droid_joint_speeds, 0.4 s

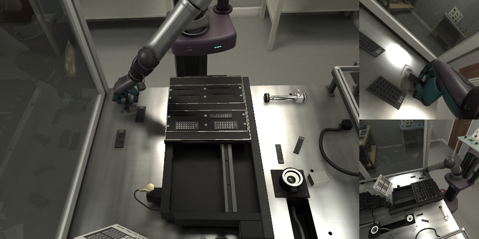R joints -10 46 -54 121 10 11 57, 352 -310 854, 0 0 -100, -8 -100 0, 5, tips 18 31 107, 18 60 108, 7 43 67, -10 40 60, -21 40 54. Torso joints 654. Base. Camera 1159 -148 1706, -63 3 -78, 12 99 -6

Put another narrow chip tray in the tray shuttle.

[-0.77, -0.03, -0.73, -0.14, 0.05, 0.97, 0.54, 1.00, 0.000, 0.002, -0.002, 0.001, -0.003, -0.002, 0.000, 0.000, -0.006, 0.000, 0.002, -0.003, 0.000, 0.002, -0.003, 0.000, 0.000, 0.000, 0.000]
